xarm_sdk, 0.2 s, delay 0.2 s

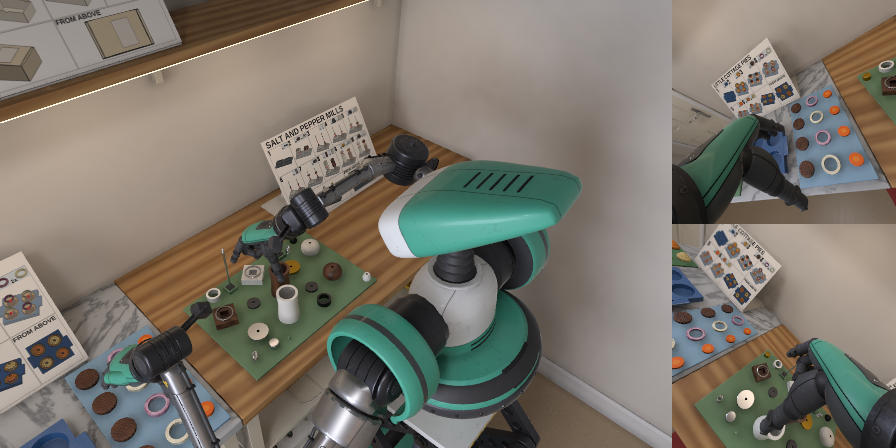R 414 170 259, 5 11 -99, 94 34 8, 72, tips 15 -12 123, 15 106 124, 6 44 75, -10 40 66, -21 39 60. L 342 480 239, 0 0 -100, -96 -26 0, 96, tips 15 12 123, 21 -106 124, 4 -106 125, -13 -107 122, -28 -104 102. Base. Camera -231 600 1037, 52 -55 -65, -73 -69 0
right.set_servo_cartesian([414.0, 170.2, 259.1, 175.2, -5.1, 110.4])
right.set_gripper_position(636)
right.move_thumb(15.1, -12.3, 123.0)
right.move_index(15.4, 105.6, 123.8)
right.move_middle(5.9, 43.6, 74.7)
right.move_ring(-9.8, 39.9, 66.0)
right.move_little(-21.2, 38.7, 59.6)
left.set_servo_cartesian([342.3, 479.9, 238.9, -180.0, -0.2, -74.7])
left.set_gripper_position(850)
left.move_thumb(15.1, 12.0, 123.1)
left.move_index(21.1, -105.7, 124.2)
left.move_middle(4.0, -106.2, 125.3)
left.move_ring(-12.5, -106.9, 121.5)
left.move_little(-28.1, -104.4, 102.2)
base.move(0.0, 0.0, 0.0)

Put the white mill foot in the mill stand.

right.set_servo_cartesian([433.0, 126.8, 260.9, 179.4, -0.8, 100.7])
right.set_gripper_position(632)
right.move_thumb(14.9, -11.9, 123.1)
right.move_index(15.6, 105.6, 124.2)
right.move_middle(5.8, 42.9, 74.8)
right.move_ring(-9.9, 40.7, 66.4)
right.move_little(-21.0, 38.6, 59.6)
left.set_servo_cartesian([342.1, 479.9, 238.9, -180.0, -0.2, -74.6])
base.move(0.0, -0.1, 0.0)
